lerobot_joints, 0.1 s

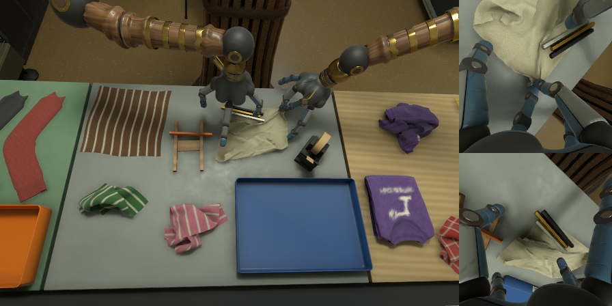R joints 51 50 -116 122 43 -94 -1, 427 -70 68, 0 1 -100, 17 99 1, 164, tips 0 -92 179, 145 0 158, 0 91 179, -141 0 162. L joints 53 82 -146 123 42 -26 -172, 391 144 28, 0 -44 -90, 7 -89 44, 0, tips 0 11 182, 116 0 177, -2 -4 181, -115 0 177. Torso joints 479. Base. Camera 890 -125 800, -37 7 -93, 1 100 7
{"right_j1.pos": 51.1, "right_j2.pos": 49.6, "right_j3.pos": -115.5, "right_j4.pos": 122.3, "right_j5.pos": 43.3, "right_j6.pos": -93.6, "right_j7.pos": -1.1, "right_grip.pos": 84, "right_thumb_x.pos": 0.0, "right_thumb_y.pos": -91.9, "right_thumb_z.pos": 178.6, "right_index_x.pos": 145.4, "right_index_y.pos": -0.2, "right_index_z.pos": 158.1, "right_middle_x.pos": -0.2, "right_middle_y.pos": 91.3, "right_middle_z.pos": 178.7, "right_ring_x.pos": -140.8, "right_ring_y.pos": 0.1, "right_ring_z.pos": 162.1, "left_j1.pos": 52.6, "left_j2.pos": 82.2, "left_j3.pos": -146.5, "left_j4.pos": 123.1, "left_j5.pos": 41.7, "left_j6.pos": -25.5, "left_j7.pos": -172.5, "left_grip.pos": 0, "left_thumb_x.pos": 0.0, "left_thumb_y.pos": 10.9, "left_thumb_z.pos": 182.2, "left_index_x.pos": 116.0, "left_index_y.pos": 0.0, "left_index_z.pos": 177.1, "left_middle_x.pos": -1.7, "left_middle_y.pos": -4.2, "left_middle_z.pos": 181.1, "left_ring_x.pos": -115.1, "left_ring_y.pos": 0.0, "left_ring_z.pos": 177.2, "t1.pos": 478.9, "forward.pos": 0.0, "left.pos": 0.0, "turn_left.pos": 0.0}

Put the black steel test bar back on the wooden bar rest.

{"right_j1.pos": 48.9, "right_j2.pos": 47.3, "right_j3.pos": -115.7, "right_j4.pos": 122.2, "right_j5.pos": 41.4, "right_j6.pos": -95.0, "right_j7.pos": 2.5, "right_grip.pos": 84, "right_thumb_x.pos": 0.0, "right_thumb_y.pos": -91.8, "right_thumb_z.pos": 178.4, "right_index_x.pos": 145.6, "right_index_y.pos": -0.3, "right_index_z.pos": 157.8, "right_middle_x.pos": -0.2, "right_middle_y.pos": 92.0, "right_middle_z.pos": 178.6, "right_ring_x.pos": -145.5, "right_ring_y.pos": 0.1, "right_ring_z.pos": 158.3, "left_j1.pos": 52.6, "left_j2.pos": 82.2, "left_j3.pos": -146.5, "left_j4.pos": 123.0, "left_j5.pos": 41.7, "left_j6.pos": -25.3, "left_j7.pos": -172.6, "left_grip.pos": 0, "left_thumb_x.pos": 0.0, "left_thumb_y.pos": -21.3, "left_thumb_z.pos": 161.0, "left_index_x.pos": 115.6, "left_index_y.pos": 0.0, "left_index_z.pos": 177.3, "left_middle_x.pos": -0.3, "left_middle_y.pos": 36.3, "left_middle_z.pos": 152.6, "left_ring_x.pos": -115.5, "left_ring_y.pos": 0.0, "left_ring_z.pos": 177.5, "t1.pos": 478.8, "forward.pos": 0.0, "left.pos": 0.0, "turn_left.pos": 0.0}
